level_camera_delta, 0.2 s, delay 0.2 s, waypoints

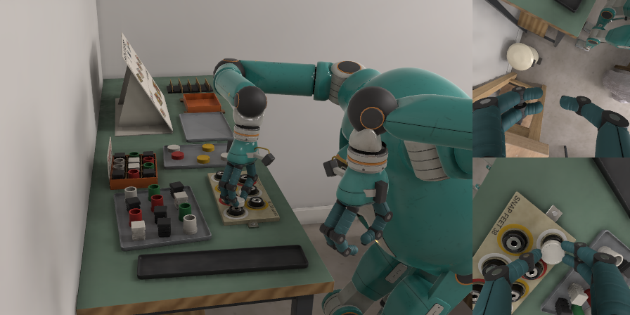R 14 601 1138, -11 99 -11, -59 -15 -79, 29, tips 0 -23 144, 12 23 146, -12 24 146. L 204 482 745, 0 100 0, 85 0 53, 22, tips 0 20 129, 12 -19 131, -12 -19 131. Base. Camera 651, 1 40 92, 100 -2 0

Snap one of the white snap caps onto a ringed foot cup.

R500502499499500500485t500520492i500485495m500483495 L500500500500500500501t500500501i500500500m500500500 B500500500
